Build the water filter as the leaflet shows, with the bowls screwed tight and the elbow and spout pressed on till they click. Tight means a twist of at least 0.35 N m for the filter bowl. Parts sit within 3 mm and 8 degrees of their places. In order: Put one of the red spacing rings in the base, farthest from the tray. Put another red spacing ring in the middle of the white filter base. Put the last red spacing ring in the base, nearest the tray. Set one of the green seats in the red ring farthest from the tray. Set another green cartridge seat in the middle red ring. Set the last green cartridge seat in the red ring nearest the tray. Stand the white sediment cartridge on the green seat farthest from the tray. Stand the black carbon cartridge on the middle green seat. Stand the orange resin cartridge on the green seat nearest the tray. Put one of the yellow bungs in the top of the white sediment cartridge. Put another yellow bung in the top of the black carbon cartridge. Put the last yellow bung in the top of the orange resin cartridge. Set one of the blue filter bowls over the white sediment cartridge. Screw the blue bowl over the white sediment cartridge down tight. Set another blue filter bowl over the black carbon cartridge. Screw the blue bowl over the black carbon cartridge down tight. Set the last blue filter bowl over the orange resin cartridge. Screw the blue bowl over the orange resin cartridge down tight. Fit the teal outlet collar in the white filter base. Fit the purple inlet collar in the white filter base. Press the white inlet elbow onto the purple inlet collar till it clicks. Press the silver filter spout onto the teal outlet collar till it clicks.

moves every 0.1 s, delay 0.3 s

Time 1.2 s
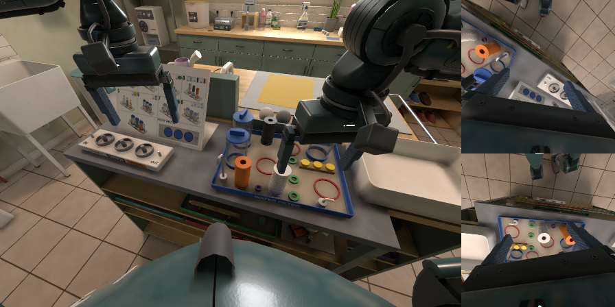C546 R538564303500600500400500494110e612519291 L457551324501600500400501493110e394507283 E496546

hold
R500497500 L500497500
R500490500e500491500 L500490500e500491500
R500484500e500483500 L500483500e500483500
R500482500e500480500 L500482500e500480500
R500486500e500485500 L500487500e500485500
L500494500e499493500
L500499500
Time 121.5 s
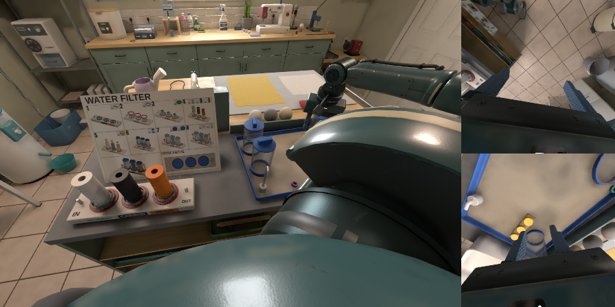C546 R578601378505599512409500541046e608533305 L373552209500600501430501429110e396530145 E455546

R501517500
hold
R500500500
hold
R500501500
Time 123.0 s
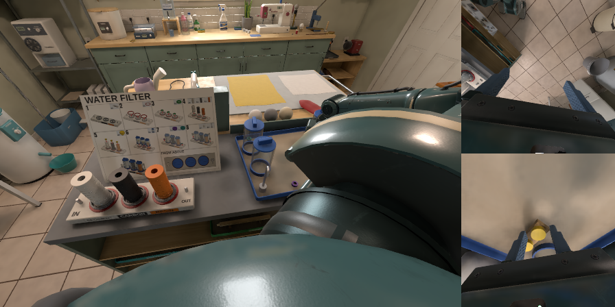C546 R586626379507599512410501543046e606535311 L373551209500600501430500429110e396530145 E455546

hold
R500500500500500500494
hold
R500500500500500500494
hold
R500500500500500500494
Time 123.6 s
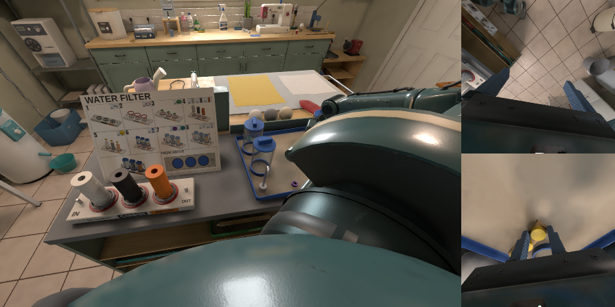C546 R586626379507599512410501543034e606535311 L373551209500600501430500429110e396530145 E455546

hold
R500500500500500500494
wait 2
R500487500
R500473500
R499460499
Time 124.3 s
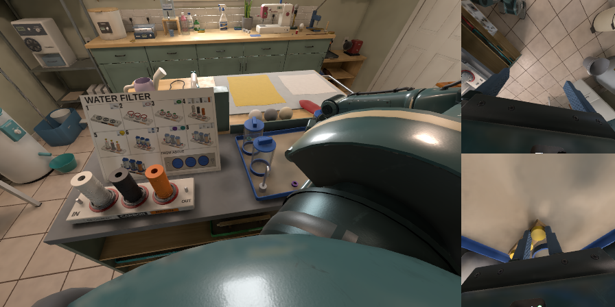C546 R586626379507599512410501543028e606535311 L373551209500600501430500429110e396530145 E455546

R495452498
R487450497500499500500
R477454496e502499495
R465463495e498503505
R456473494499499500500
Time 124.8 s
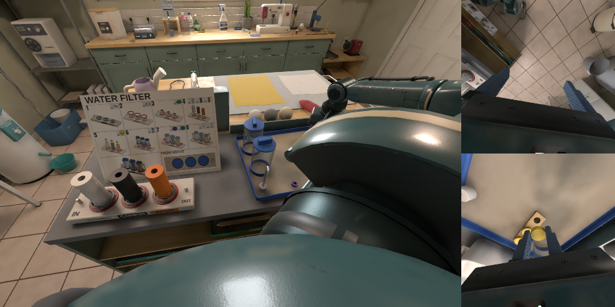C546 R584607379507599512410501543028e608532305 L373551209500600501430500429110e396530145 E455546

R450483492
R447491490499499501500
R446495490500499501500
R446496489500499500500
R447496489500498500500
